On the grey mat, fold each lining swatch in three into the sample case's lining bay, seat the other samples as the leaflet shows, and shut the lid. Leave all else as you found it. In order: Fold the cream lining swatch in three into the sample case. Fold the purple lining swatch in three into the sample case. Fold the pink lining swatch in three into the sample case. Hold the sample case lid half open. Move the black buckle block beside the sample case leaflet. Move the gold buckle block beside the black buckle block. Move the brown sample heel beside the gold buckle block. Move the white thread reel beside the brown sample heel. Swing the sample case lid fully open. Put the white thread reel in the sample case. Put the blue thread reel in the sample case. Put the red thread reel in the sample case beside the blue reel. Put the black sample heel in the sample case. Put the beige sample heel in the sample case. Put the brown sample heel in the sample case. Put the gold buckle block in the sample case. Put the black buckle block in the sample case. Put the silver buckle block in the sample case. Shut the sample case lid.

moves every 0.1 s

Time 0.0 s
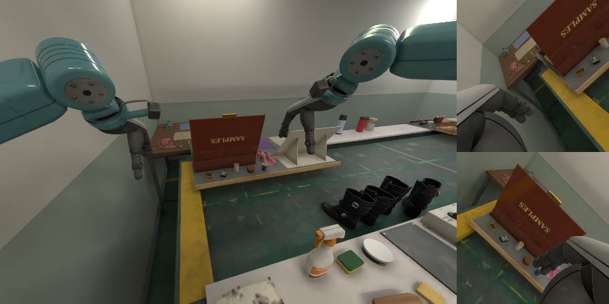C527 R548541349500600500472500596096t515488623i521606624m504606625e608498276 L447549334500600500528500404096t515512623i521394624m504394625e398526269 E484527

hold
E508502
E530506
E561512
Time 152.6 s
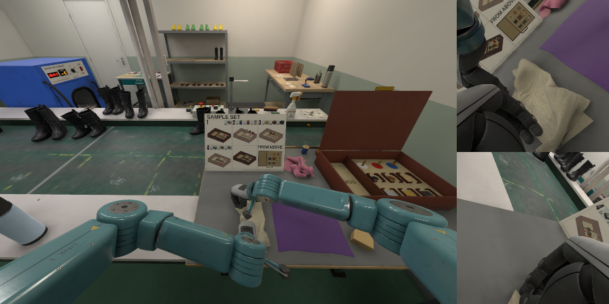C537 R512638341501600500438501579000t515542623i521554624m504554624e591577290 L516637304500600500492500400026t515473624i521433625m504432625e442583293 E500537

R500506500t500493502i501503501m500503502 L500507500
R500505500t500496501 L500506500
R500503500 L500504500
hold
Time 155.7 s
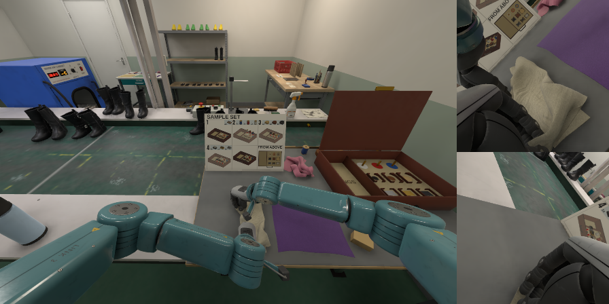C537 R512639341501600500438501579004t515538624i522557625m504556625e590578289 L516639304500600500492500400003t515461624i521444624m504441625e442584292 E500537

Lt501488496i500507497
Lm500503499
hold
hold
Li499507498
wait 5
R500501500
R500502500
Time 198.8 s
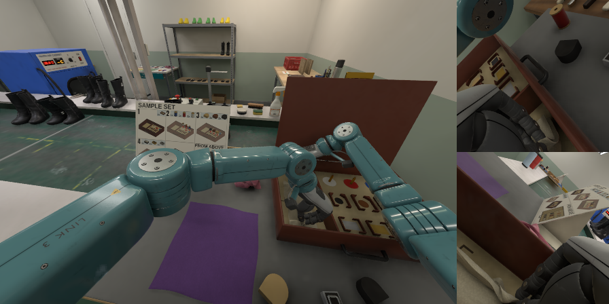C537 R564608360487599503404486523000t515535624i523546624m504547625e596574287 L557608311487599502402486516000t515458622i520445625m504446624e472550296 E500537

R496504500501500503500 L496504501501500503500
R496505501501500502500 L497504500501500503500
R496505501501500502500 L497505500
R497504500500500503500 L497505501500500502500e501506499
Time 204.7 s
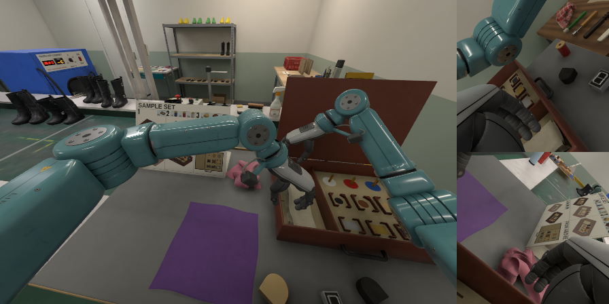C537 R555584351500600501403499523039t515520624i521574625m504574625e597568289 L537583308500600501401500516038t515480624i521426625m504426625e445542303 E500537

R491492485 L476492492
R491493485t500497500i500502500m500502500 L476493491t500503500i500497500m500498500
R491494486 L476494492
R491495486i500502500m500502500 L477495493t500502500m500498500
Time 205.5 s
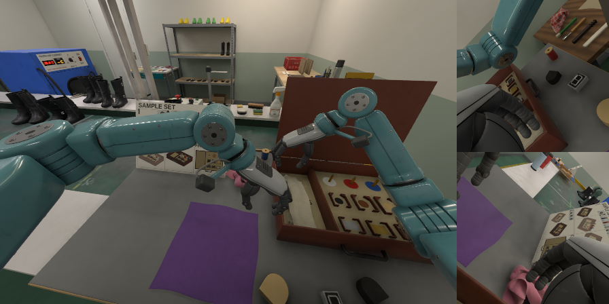C537 R549579341500600501403499523045t515517624i521577625m504578625e599572287 L521579302500600501401500515045t515483624i521423625m504423625e427540302 E500537

hold
hold
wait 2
R500500501
R499500501 L500501500500499500500
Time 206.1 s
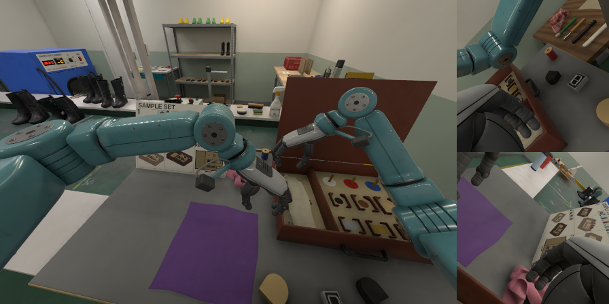C537 R549579341499600500403499523045t515517624i521577625m504578625e599572287 L521579302500600501401500515045t515483624i521423625m504423625e427540302 E500537

hold
hold
hold
Re507494499
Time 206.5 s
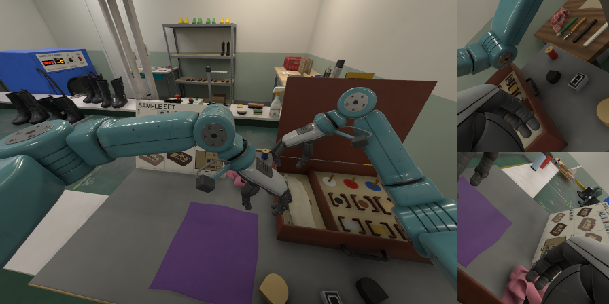C537 R549579341499600500403499523045t515517624i521577625m504578625e599572287 L521579302500600501401500514045t515483624i521423625m504423625e427540302 E500537

Re515486497
Re519480496
Re518478496
Re516478496
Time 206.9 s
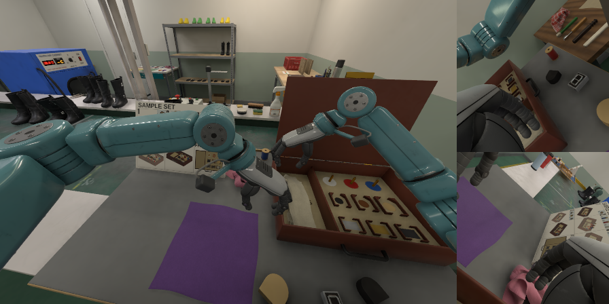C537 R549579341500600500403500523045t515517624i521577625m504578625e606564285 L521579302500600501401500514045t515483624i521423625m504423625e427539302 E500537

Re515477496
Re513477496
Re511477496
Re509477496
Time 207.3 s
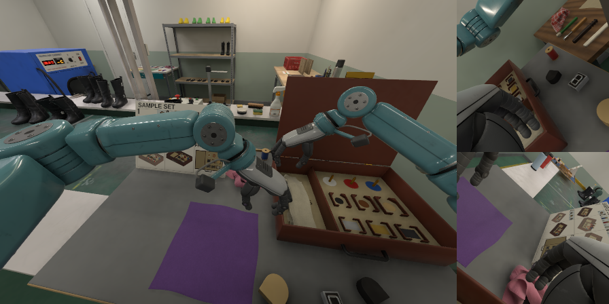C537 R549579341500600500403500523045t515517624i521577625m504578625e611554283 L521579302500600501401500514045t515483624i521423625m504423625e427539302 E500537

Re506483497 L500500500
hold
hold
R493501497 L496503496500501500500
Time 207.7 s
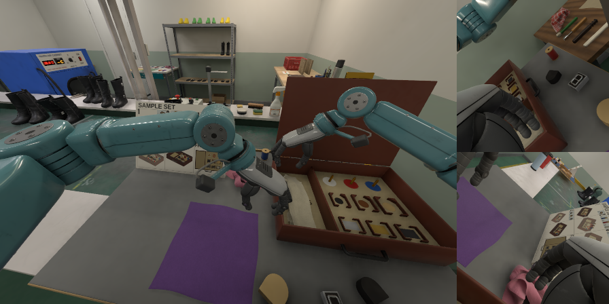C537 R549579341499600500403499523045t515517624i521577625m504578625e613550283 L521579302500600501401500514045t515483624i521423625m504423625e427539302 E500537

R486503493 L491506491
R481504491 L487508487500501500500
R479505491500499500500 L486509486
R477506490 L486510485499501500500
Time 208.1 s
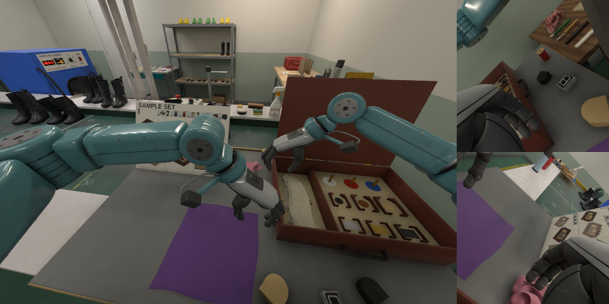C537 R540581337499600500402499522045t515517624i521577625m504578625e612551284 L515583296500600501401500516045t515483624i521423625m504423625e421541301 E500537

R476507490 L486511485499502500500
R476508489 L485512484
R476509489 L485513484500501500500
R476510489499499500500e493502506 L485514484500502500500
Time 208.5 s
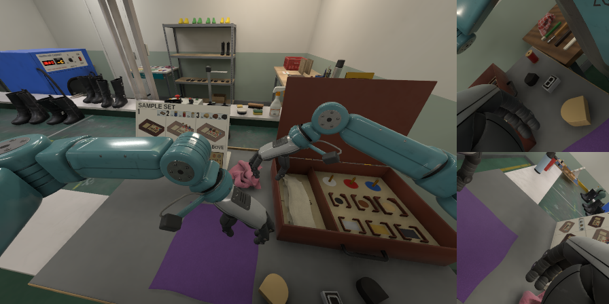C537 R530585332500600500402499522045t515517624i521577625m504578625e609553286 L509588290500600500402500518045t515483624i521423625m504423625e415544299 E500537

R477512489 L486515484
R479512490 L487515485499502500500
R480513491 L488515486
R482514492 L490516487
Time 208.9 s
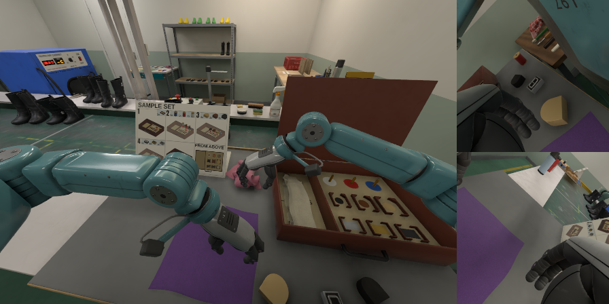C537 R521590328500600500402500521045t515517624i521577625m504578625e605554288 L503595283500600500402500520045t515483624i521423625m504423625e409548296 E500537

R484515492 L491516489500501500500
R486516493 L492517489e493507495
R487517493 L493517490e494506496
R488518494 L494516490
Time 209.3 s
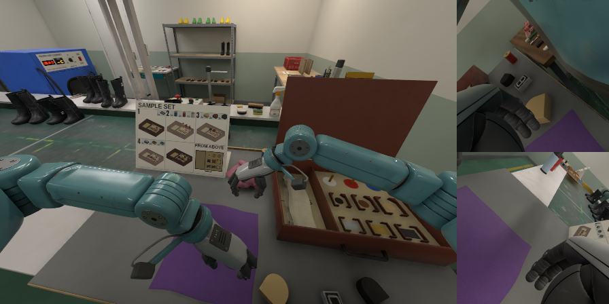C537 R515597325500600500402500521045t515517624i521577625m504578625e602558290 L500602278500600500402500521045t515483624i521423625m504423625e406552294 E500537

R488519494 L494516491
R490520495 L494515492
R491519496 L495515493
R492519496 L496514494
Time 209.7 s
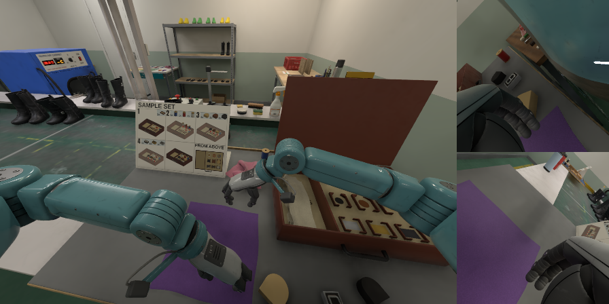C537 R510605323500600500402500521045t515517624i521577625m504578625e599562290 L498609275500600500402500521045t515483624i521423625m504423625e404556292 E500537

R494519496 L497514495
R496518497 L497513496
R497517498 L498512496
R497515499 L499510497
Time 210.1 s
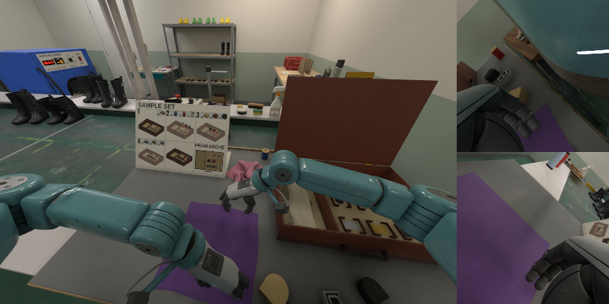C537 R508613322500600500402500521045t515517624i521577625m504578625e598567289 L497614273500600500402500521045t515483624i521423625m504423625e403560290 E500537

R498513499 L499508498
R499507499 L500505500
hold
R500500500
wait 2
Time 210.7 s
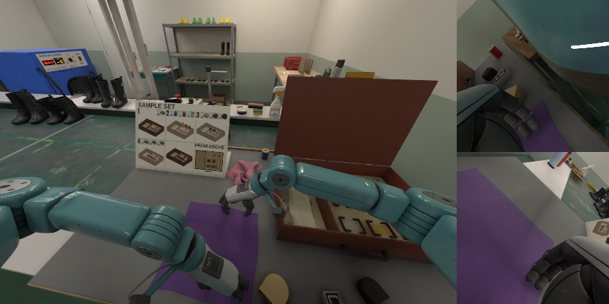C537 R508616321500600500402500521045t515517624i521577625m504578625e597568289 L497616273500600500402500521045t515483624i521423625m504423625e403562290 E500537

R500501500 L500501499
R500503500 L500502499
R500504500 L500503500
R500504500 L500503501
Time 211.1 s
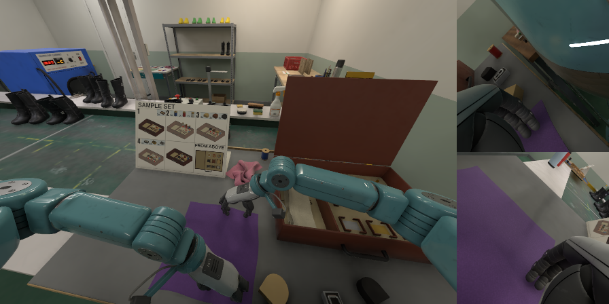C537 R508617321499600500402500521045t515517624i521577625m504578625e597569289 L497617273500600500402500521045t515483624i521423625m504423625e403562290 E500537

R500504500 L500503500
R500504500 L500503500
R500504500 L500503500
R500504500 L500502500
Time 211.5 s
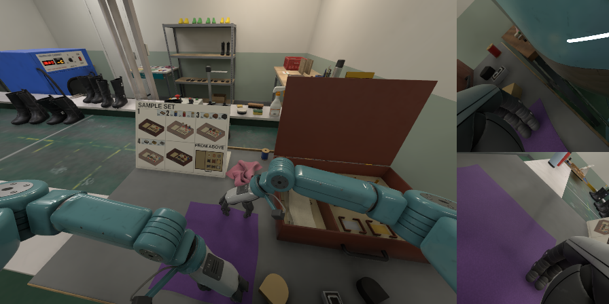C537 R508618322499600500402499521046t515516624i521577625m504577625e597570289 L497618273500600500402500521045t515483624i521423625m504423625e403563290 E500537

R501505500500499499500 L500503500
Rt501500501m501500501 L500503500
R501504500500500500500 L499503500
Rt500502500i500498500m500498501 Lt500498500i500501500m500502500
Rt500504500m500499500 Lt500495500i500502500m500501500
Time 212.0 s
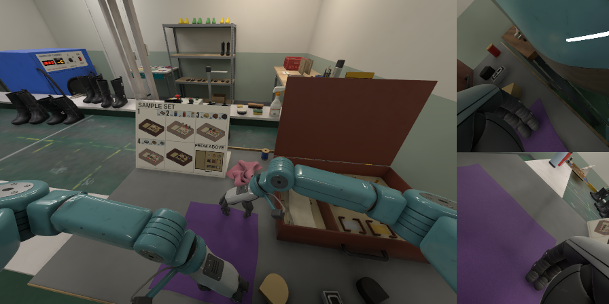C537 R508618322500600500402500521045t515516625i521576625m504577625e597569289 L497618273500600500402500521045t515483624i521424625m504423625e403563290 E500537

Rt500510499i500494500m500497500 Lt501489499i500505500m500503500
Rt501516497i500492499m500495499 Lt501484498i500508499m500505499
Rt501517497i500492499 Li500508499
Rt501514497i500493499m500493499 Lt501490498i500509499m501506499
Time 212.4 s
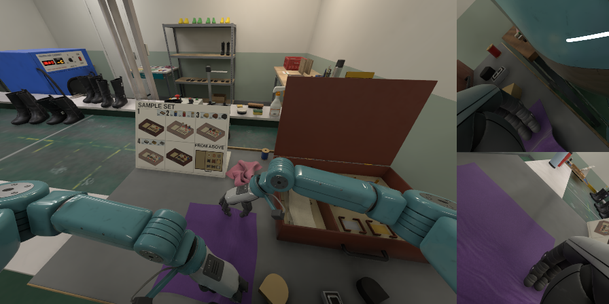C537 R508618322499600501402499521026t516530622i521568624m504575625e597570289 L497618273501600500402501521027t516469622i521427625m504427624e403563289 E500537

Rt500508499i500495499m500493499 Lt500494499i500509499m500505500
Ri500496499m500492499 L499503501t500495499i500509499m500505500
Rt500500501i500499500m500494500 Lt500496500i500508499m500504500
R502504500t499490503i500504502m500502501 Lt500496500i500508499m500504500
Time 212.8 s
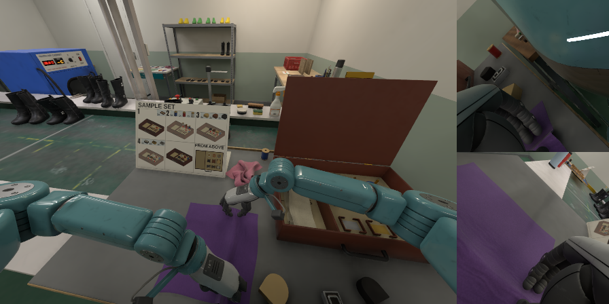C537 R508618322499600501402499521018t516535622i521564624m504571624e597570289 L497618273501600500402501521016t516464622i521432625m504433624e403563290 E500537

Rt499496502i500502502m500500501 Lt500496499i500509498m500504499
Rt499494502i500502501m500499501 L498504501t500496499m500504500
R502505500i500501501m500496501 Li500507499
Lt500499500i500505499
Rm500495500 Lt500502501i500504500
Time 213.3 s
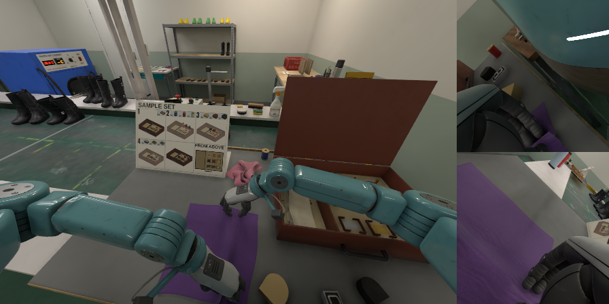C537 R507618322499600501402499521021t516532624i521565625m504570625e597570289 L497618273501600500402501521008t516460621i521436624m504437624e403563290 E500537

Rt500501500i500498500m500499500 Lt499504502i500503500
Rt500506499i500494499m500497499
R503505500t500512496i500491497m500495498 Lt500497500i499507499m500502500
Rt501512496i500490497 L498503500t501494498i499508498
Rm500496499 Lt501492497i499509498m500503499
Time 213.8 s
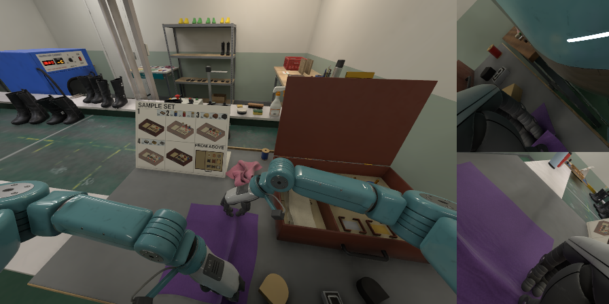C537 R508618322499600501402499521006t516542620i521560624m504566624e597570289 L497618273501600500402501521005t516459622i521439624m504439624e403563289 E500537

R502504499t500503499 Li500509498m500503499
R502504499 L498503501
Rt500501500
R502505499t500502500i499495499m500499500 Lt500497500m500502500
L498504500
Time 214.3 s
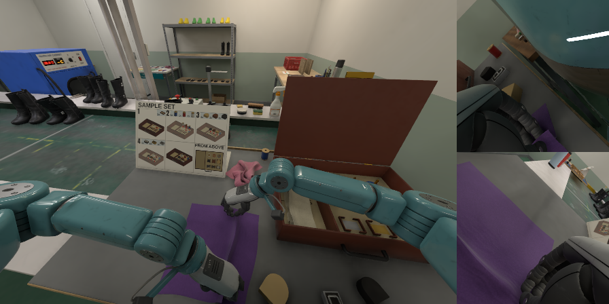C537 R507618322499600501402499521001t516545620i521558624m504564624e597570289 L497618273501600500402501521001t516457621i521441625m504441624e403563289 E500537

Rm500499500 Lt500496499i500507498m500502500
Rt500502500i500494498m500498500 Lm500503499
R502506500 Lt500496499i500508498
hold
R503505500m500499500
Rt500502499m500499500 Lt500495498m500504499
L498504500i499508497
hold
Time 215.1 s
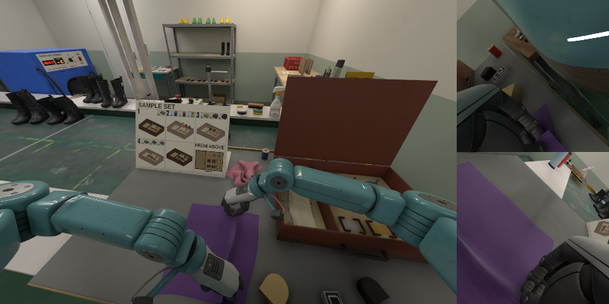C537 R507618322499600501402499521000t516546620i521557624m504562624e597570289 L497618273501600500402501521000t516457622i521441625m504442624e403563290 E500537

Ri500494499 L498503500t500494498
R503506499
Rm500499500 L498504501
R503506499t500502500m500499500
hold
Ri499494498m500499500
Rt500503499i499493498m500499500
hold
R503505500m500499500 L498503501
R503501500499500498500t501503499 L498501501
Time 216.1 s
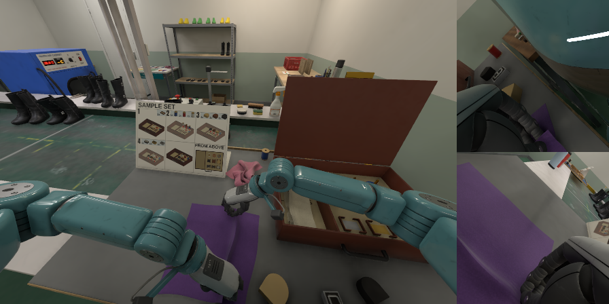C537 R507618322499600500402499521000t516546621i520557625m504559623e597570289 L497618273501600500402501521000t516457622i521442625m504442625e403563290 E500537

R503496500 L498499501
R502492500t501502499i500494498 L499496500i500508498
R501490500500500499500t501502500 L500494500
R500493500t500499501i500498499m500500501 L500495500
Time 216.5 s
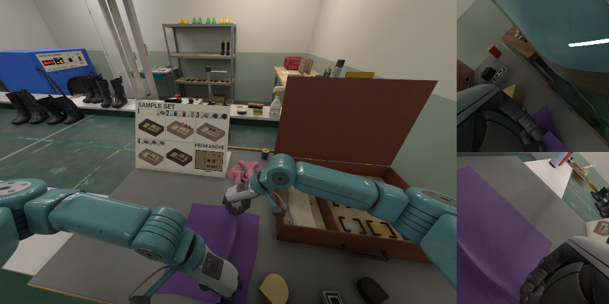C537 R508615322501600500402501521000t516545622i521555624m504559623e597568289 L497616273500600500402500521000t516457622i521443625m504442625e402562290 E500537

R500497500499500499500t500492502i500503500m500502501 L500496500m501504499
Rt500486502i501509501m500505501
Rt500486502 L500499500t500493498
Rm500503501 Li499508497
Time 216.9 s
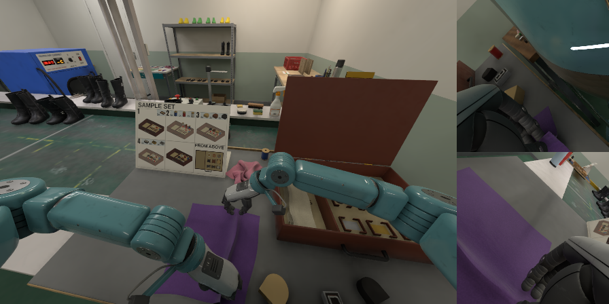C537 R508615322502600499402502521016t515532624i521563625m504564625e597568290 L497615273500600500402500521000t516457622i521443625m504443625e402562290 E500537

hold
Lt500492497m500504498
Rt500497500i500503500m500502500
Rm500503500
hold
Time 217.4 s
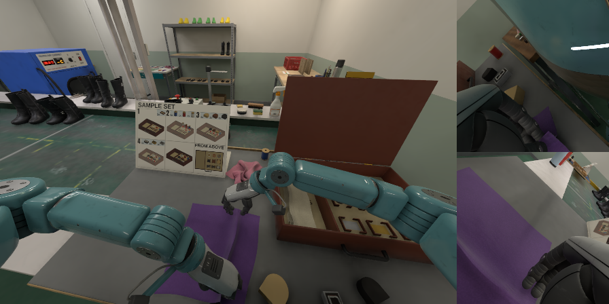C537 R508615322502600499402502521023t515528624i522566625m504566625e597568290 L497615273500600500402500521000t516457622i520443625m504443625e402562290 E500537

hold
Rt500497500i500503500m500502500
Rt500497500m500503500
Rt500497500
R501500500
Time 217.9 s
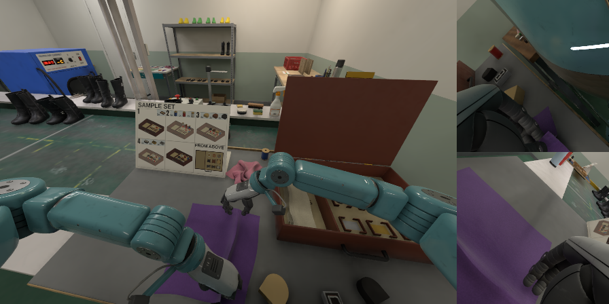C537 R508615321502600499402502521030t515525624i522569625m504570625e597568290 L497615273500600500402500521000t516457622i520443625m504443625e402562290 E500537

Rt500497500i500503500m500502500
Rt500496500i500503500m500503500
Rt500497500
hold
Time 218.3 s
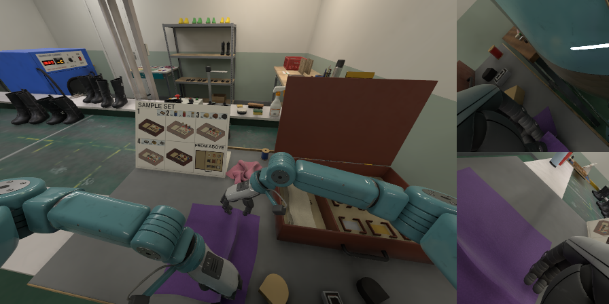C537 R508615321501600499402502521036t515521624i522572625m504573625e597568290 L497615273500600500402500521000t516457622i520443625m504443625e402562290 E500537

Rt500498500i500503500m500503500
Rt500497500i500504500m500503500
hold
hold
Rt500497500i499502500m500502500
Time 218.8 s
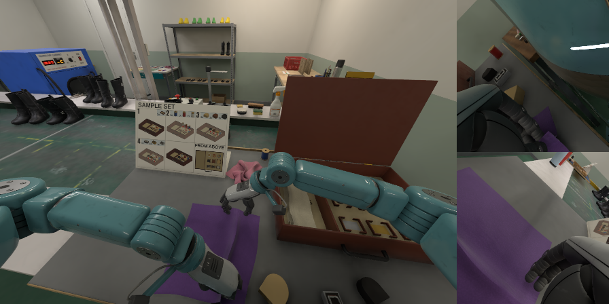C537 R508615321502600499402502521042t515518624i522576625m504576626e597568290 L497615273500600500402500521000t516457622i520443625m504443625e402562290 E500537

Rt500496500i499503500m500503500
Ri500502500
hold
Rt500498500i500502500m500502500
Rt501497500i500503500m500503500
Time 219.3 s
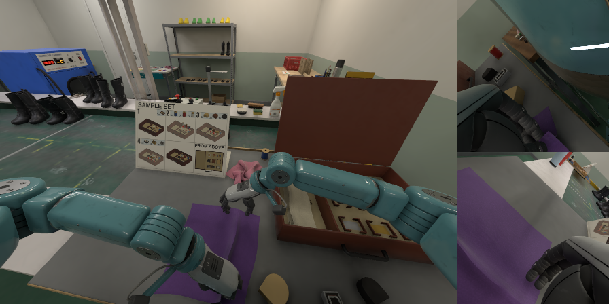C537 R508615321502600499402502521050t515514624i521579625m504579626e597568290 L497615273500600500402500521000t516457622i520443625m504443625e402562290 E500537

Ri500503500m500503500
hold
Rt500498500
R501501500t500499500i500501500m500501500
R501502500
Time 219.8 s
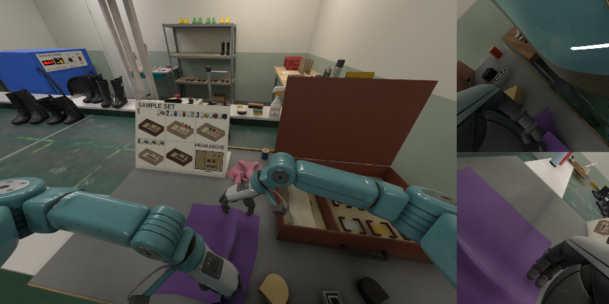C537 R509615321501600499402502521055t515512624i521582625m504582626e597568289 L497616273500600500402500521000t516457622i520443625m504443625e402562290 E500537

R500503500
R500504500
hold
hold
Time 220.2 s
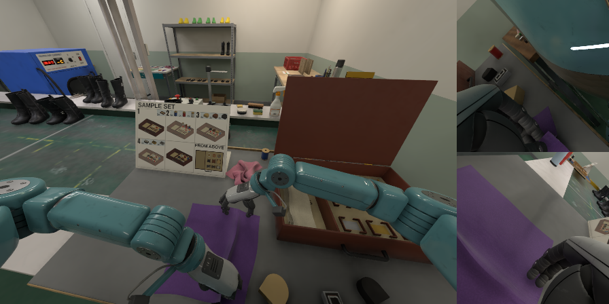C537 R509616321501600499402502521055t515512624i521582625m504582626e597568289 L497616273500600500402500521000t516457622i520443625m504443625e402562290 E500537

hold
R501500500
R502501500501500501500
R503501499
R504501499501501501500
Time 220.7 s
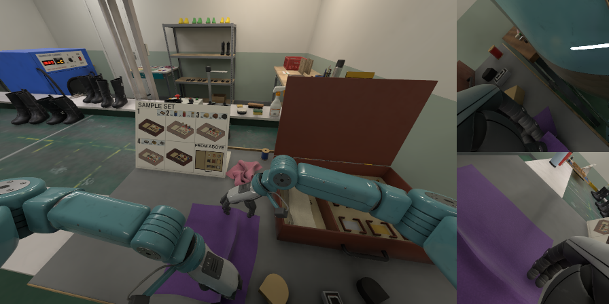C537 R510616321500600500402500521055t515512624i521582625m504582626e598569288 L497616273500600500402500521000t516457622i520443625m504443625e402562290 E500537

hold
hold
hold
R500501500
R500503500
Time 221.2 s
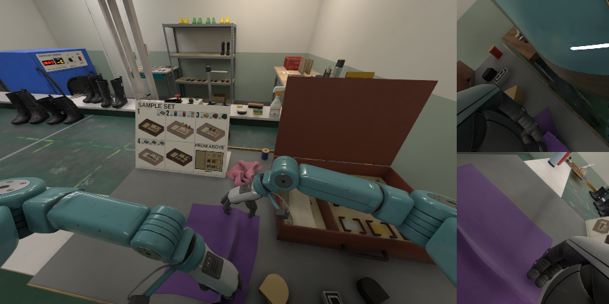C537 R510617321500600500402500522055t515512624i521582625m504582626e599569288 L497616273500600500402500521000t516457622i520443625m504443625e402562290 E500537

R500504500
R500504500
R500504500
R500504500
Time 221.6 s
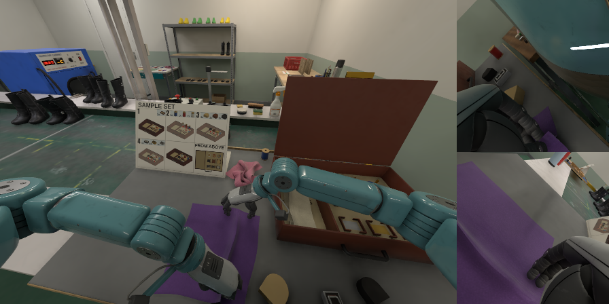C537 R510618321500600501402500522056t515511624i521582625m504582625e599570288 L497616273500600500402500521000t516457622i520443625m504443625e402562290 E500537

R500505500
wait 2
Rm500502500
R501504500t500504500i500498500m500499500
Rt500509500i500495500m500498500
Rt501515499i500491499m500495500
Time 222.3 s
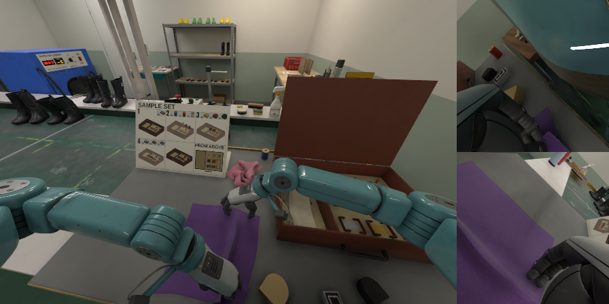C537 R510618322500600501402500522054t515512624i521580625m504581625e599570288 L497616273500600500402500521000t516457622i520443625m504443625e402562290 E500537

Rt501517498i500491499
Rt501516498i500492499m500494499
Rt501513498i500495499m500493499
R501503499t500509499i500495500m500492500
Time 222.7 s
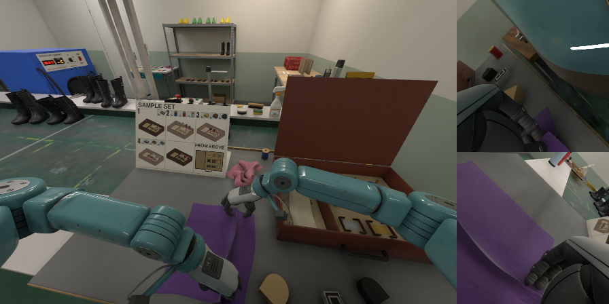C537 R510618322500600501402500521032t516526623i521570624m504577624e599570288 L497616273500600500402500521000t516457622i520443625m504443625e403562290 E500537

R501503499t500505500
R501504500t500506500i500496500m500493500
Rt500502500
Rt499500500i500499500m500494500
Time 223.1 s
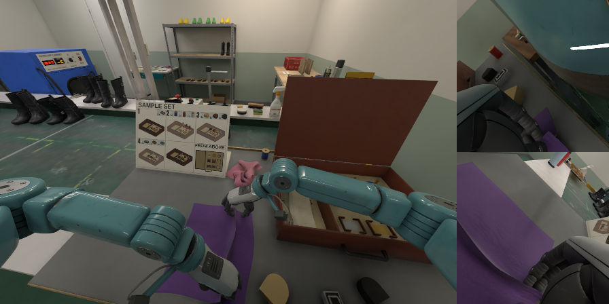C537 R509618322499600501402499521024t516531623i521566624m504574625e599570288 L497616273500600500402500521000t516457622i520443625m504443625e403562290 E500537

R502505499t499498501
Ri500501501
Rt500496501i500502501m500496500
Rt500498501m501499500
Rt500503499i500497499m501497499
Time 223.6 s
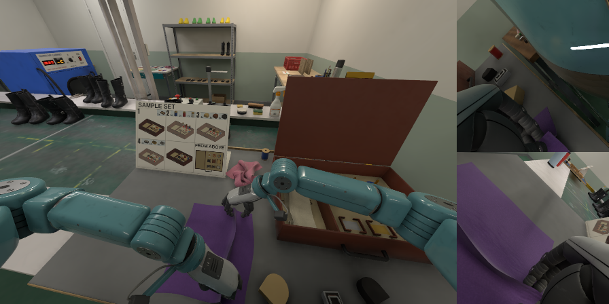C537 R509618322499600501402499522025t516530623i521567625m504573625e599570288 L497616273500600500402500521000t516457622i520443625m504443625e403562290 E500537

Rt500508498i500494498m501495499
Rm500495499
Rt500508498i500496499m500495499
Rt501506499i500497500m500494499
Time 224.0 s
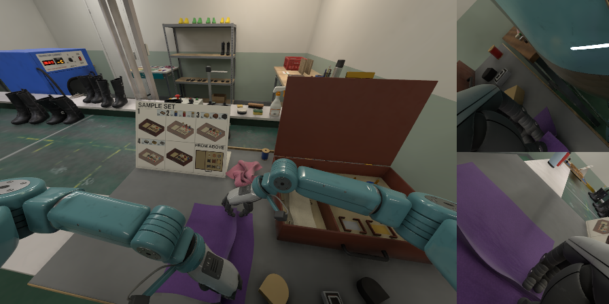C537 R509618321499600501402499522013t516538621i521561623m504572624e599570288 L497616273500600500402500521000t516457622i520443625m504443625e403562290 E500537

hold
Ri500498500
R500500500500500500500t499489503i500506502m500502501
Rt499495502i500502501m500500501
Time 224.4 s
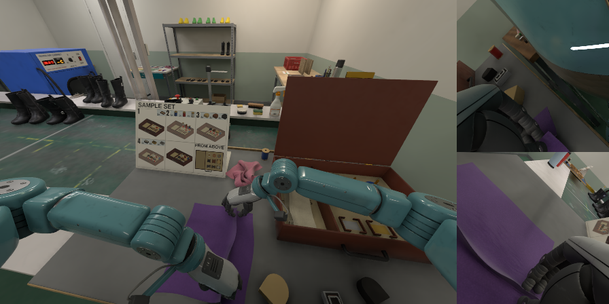C537 R509618321499600501402498521015t516536623i521562624m504571625e599570287 L497616273500600500402500521000t516457622i520443625m504443625e402562290 E500537

Rt500502500i500498500m500498500
Rt501509497i499493498m500496499
Rt501509497
Rt500506498i500496499m500496499
